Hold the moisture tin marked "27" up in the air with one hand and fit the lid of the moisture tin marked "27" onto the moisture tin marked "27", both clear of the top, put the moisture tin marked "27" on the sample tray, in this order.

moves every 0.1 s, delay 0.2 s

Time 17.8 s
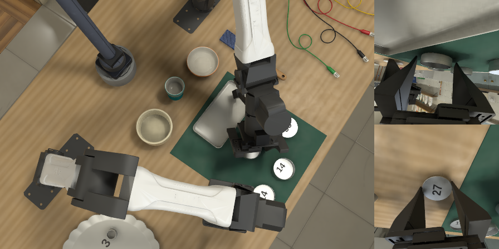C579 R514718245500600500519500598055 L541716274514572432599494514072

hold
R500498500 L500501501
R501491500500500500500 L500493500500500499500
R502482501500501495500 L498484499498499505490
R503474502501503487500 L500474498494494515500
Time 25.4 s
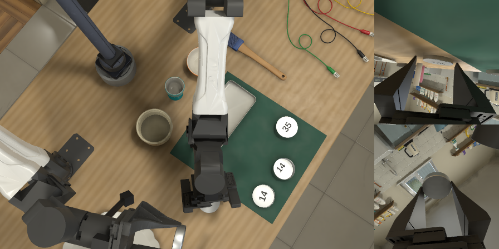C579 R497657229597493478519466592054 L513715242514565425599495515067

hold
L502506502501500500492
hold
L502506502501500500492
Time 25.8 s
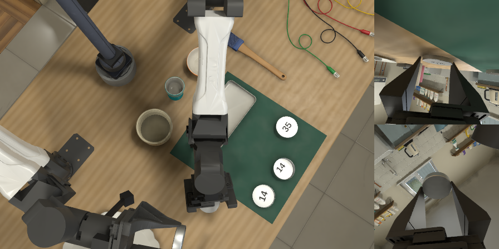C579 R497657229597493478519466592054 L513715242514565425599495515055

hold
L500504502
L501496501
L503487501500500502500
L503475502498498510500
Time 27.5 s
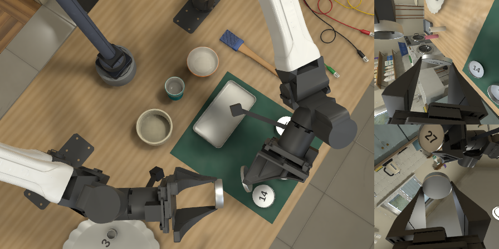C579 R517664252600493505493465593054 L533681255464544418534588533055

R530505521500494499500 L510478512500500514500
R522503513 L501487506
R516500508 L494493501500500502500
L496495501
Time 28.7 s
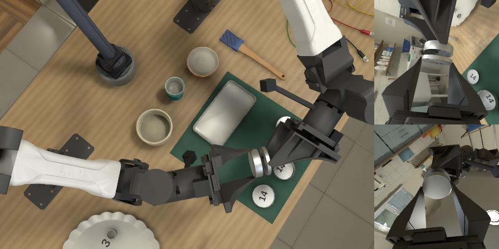C579 R534667265598493520479465591054 L537669262453530417502594533055

L494498499
L496499498
L496500498500500500500
hold
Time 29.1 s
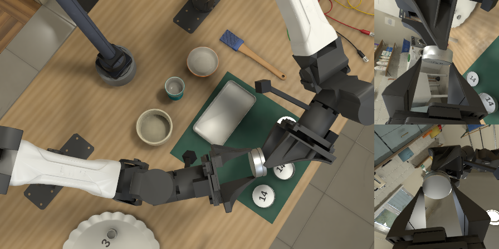C579 R534667265598493520479465591054 L536669261453530417501594534055

hold
hold
L493499498499500500500
L489499497498501500500
L485500496
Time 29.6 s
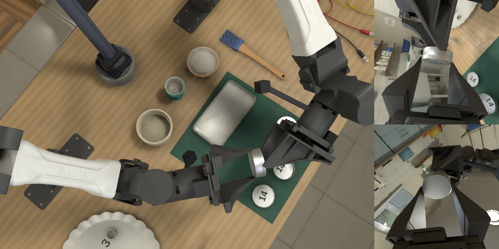C579 R534667265598493519479465591054 L535669261453530417501594533055

L482500496500503500500
L479501497
L478500497
R502498503499498499500 L478500498
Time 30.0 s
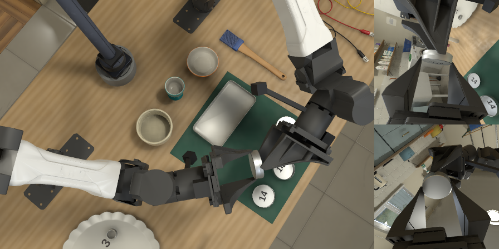C579 R534668264598493519480465592054 L534669260454529416502595532055

hold
L478500501501506503500
hold
L478499501
L480499501
L486499501
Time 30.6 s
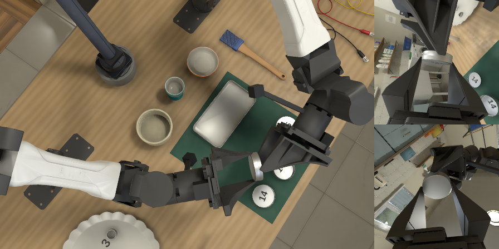C579 R534668264598493518480465592054 L534669259456530415502595532055

R502497506500498499521 L493499500502505503500
L494499500
L494499500501504502500
L495500500
R501497502 L497500500
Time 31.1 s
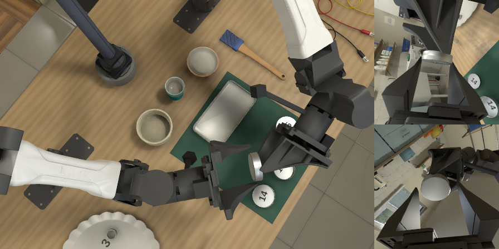C579 R534668264598493519480465592075 L534669259453530417501594534055

R495498498 L504501502500501500500
R489499494500501499500 L510502506500500498500
R483499485500504500500 L512506516498501490500
R480498478500507501500 L510510526495503480500
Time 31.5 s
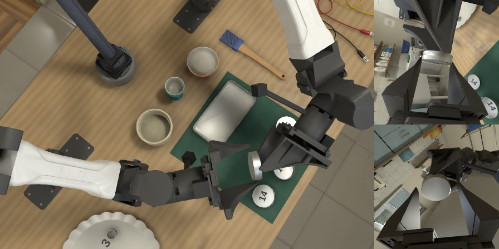C579 R533668264598493519479465591075 L535669260453530417502594534055

R483497472500509500500 L502513535492505470500
R488497469500509500500 L494515540491508464500
R494498466500508501500 L487517541492510461500
R497496465500508501500 L485520540493511460500
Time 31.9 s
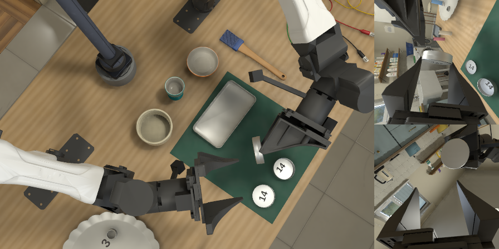C579 R526667253599493508490465593075 L536675272460539417538589524055

R500494468500508500500 L485523540495512460500
R502493472500508499500 L484525540496514460500
R502495479500506499500 L484527537496515460500
R502498485500504500500 L486529533497516460500
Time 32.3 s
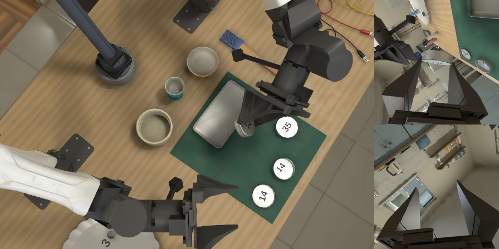C579 R526665241600494497500465594075 L530683288471551419582556507055

L489532527498516462500
R501499496 L493532521499515467500
L496529514500512474500
L497524508500509481500
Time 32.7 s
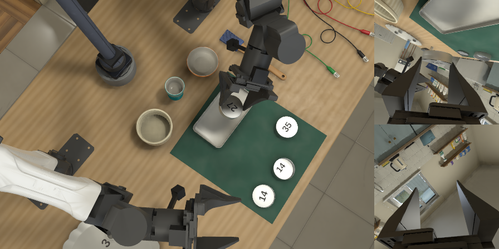C579 R526665237600494494503465594075 L526696299483561423598509485055

L499518503500505489500
L500513501
L500507500
hold
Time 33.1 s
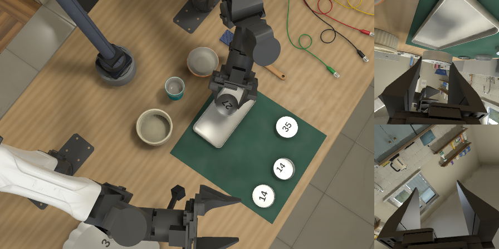C579 R526665237600494494503465594075 L525703301487564424597493478055

hold
L500502500
L500503499
L500510497501500500500
L500518496501501500500
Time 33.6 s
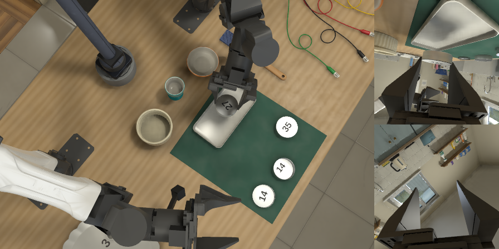C579 R526665237600494494503465594075 L525704301487564424597492477055

L500522496502501500500
L500521497
L500516498
L500511499501500500512
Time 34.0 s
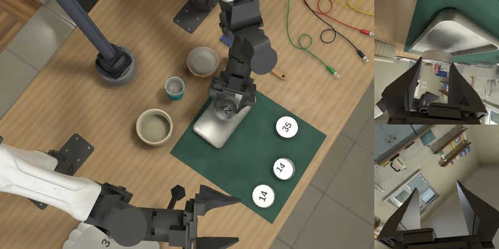C579 R526665237600494494503465594075 L525711299487565426597493477055

L500506500
hold
hold
hold
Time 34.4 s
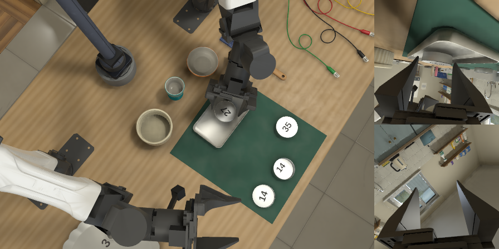C579 R526665237600494494503465594075 L525714299487566426597494477067

hold
L501488501
L502474503
L502460508
L504453514
L506453522
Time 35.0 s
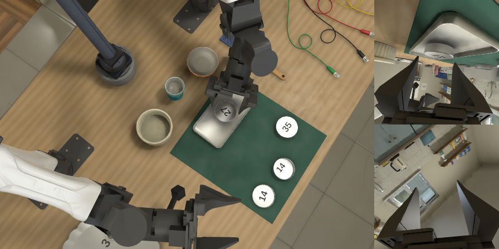C579 R526665237600494494503465594075 L525708300486567427597494476067

L507458526
L506469524
L504479518
L501489510499501501500
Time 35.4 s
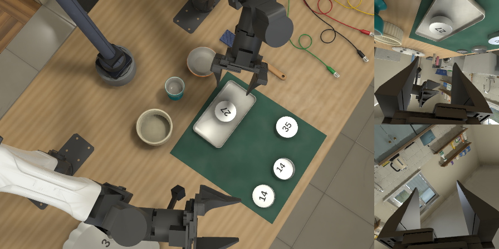C579 R526665237600494494503465594075 L528690310487566426597493477067

hold
hold
hold
hold
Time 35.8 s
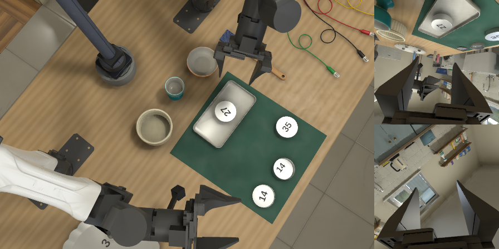C579 R526665237600494494503465594075 L528688312486566426597494476067

hold
hold
hold
hold
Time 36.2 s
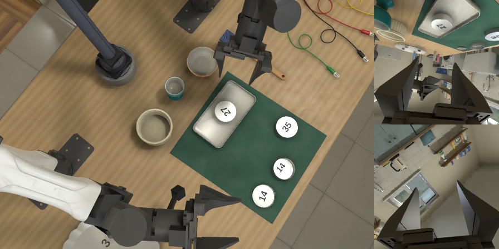C579 R526665237600494494503465594075 L528688312486566426597494476067

hold
hold
hold
hold
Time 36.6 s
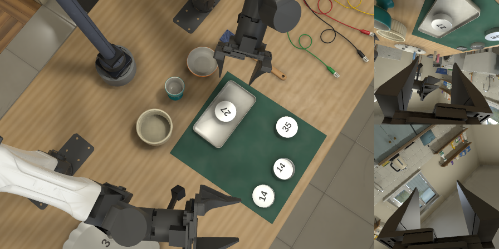C579 R526665237600494494503465594075 L528688312486566426597494476067

done
